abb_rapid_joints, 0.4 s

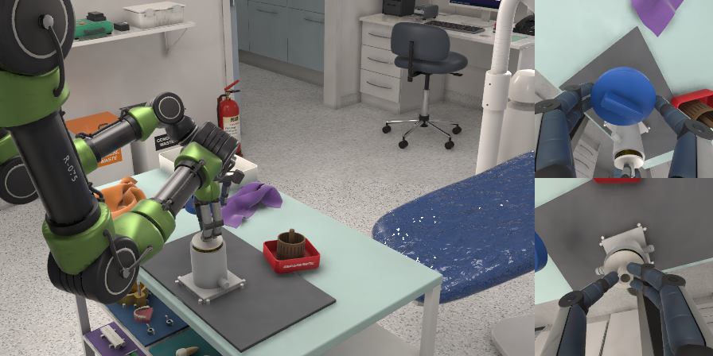R joints -25 6 100 33 -78 129, 482 39 1013, 3 6 -100, -22 -97 -6, 11, tips 0 -15 145, 12 12 146, -12 14 146. L joints 1 8 97 26 -74 140, 565 187 1000, 0 0 -100, 78 -62 0, 78, tips 0 48 145, 12 -47 146, -12 -48 147. Torso joints 798. Base. Camera -122 -976 1665, 55 73 -42, 79 -61 -3
T_ROB_R: MoveAbsJ [-25.2,6.3,100.2,33.4,-78.0,128.7], vmax, fine, tool0;
T_ROB_R: g_MoveTo 11.2;
T_ROB_R: Set_thumb [0.0,-14.9,144.8];
T_ROB_R: Set_index [11.5,12.4,146.5];
T_ROB_R: Set_middle [-11.5,14.4,146.2];
T_ROB_L: MoveAbsJ [1.4,7.5,97.3,25.6,-73.5,139.5], vmax, fine, tool0;
T_ROB_L: g_MoveTo 78.1;
T_ROB_L: Set_thumb [0.0,47.8,145.3];
T_ROB_L: Set_index [11.5,-46.9,146.5];
T_ROB_L: Set_middle [-11.5,-48.1,146.7];
Set_torso [798.1];
Set_base [0.0,0.0,0.0];

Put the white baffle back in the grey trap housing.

T_ROB_R: MoveAbsJ [-25.0,6.0,98.9,33.7,-76.7,127.6], vmax, fine, tool0;
T_ROB_R: g_MoveTo 0.0;
T_ROB_R: Set_thumb [0.0,-7.0,141.5];
T_ROB_R: Set_index [11.5,4.8,143.6];
T_ROB_R: Set_middle [-11.5,8.0,144.1];
T_ROB_L: g_MoveTo 63.3;
T_ROB_L: Set_thumb [0.0,29.8,144.3];
T_ROB_L: Set_index [11.5,-31.8,146.0];
T_ROB_L: Set_middle [-11.5,-33.1,145.8];
Set_base [0.1,0.1,0.0];
